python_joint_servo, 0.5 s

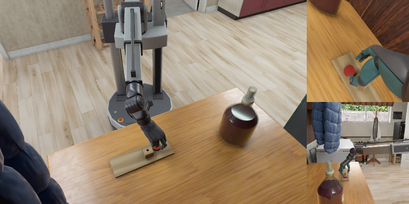R joints -1 81 238 31 -58 -57, 823 103 826, -1 1 -100, 68 73 0, 56, tips 15 12 122, 24 83 123, 6 83 123, -9 32 78, -18 32 70. Torso joints 634. Camera 1407 59 1694, -70 3 -71, 5 100 -1
arm.servo_j([-0.013, 1.419, 0.238, 0.546, -1.021, -1.003])
arm.gripper.move(0.056)
arm.move_thumb(0.015, 0.012, 0.122)
arm.move_index(0.024, 0.083, 0.123)
arm.move_middle(0.006, 0.083, 0.123)
arm.move_ring(-0.009, 0.032, 0.078)
arm.move_little(-0.018, 0.032, 0.070)
torso.move(0.634)

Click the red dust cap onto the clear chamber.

arm.servo_j([-0.012, 1.383, 0.241, 0.559, -0.990, -1.027])
arm.gripper.move(0.048)
arm.move_thumb(0.015, 0.016, 0.122)
arm.move_index(0.024, 0.080, 0.123)
arm.move_middle(0.006, 0.078, 0.123)
arm.move_ring(-0.009, 0.031, 0.077)
arm.move_little(-0.017, 0.032, 0.070)
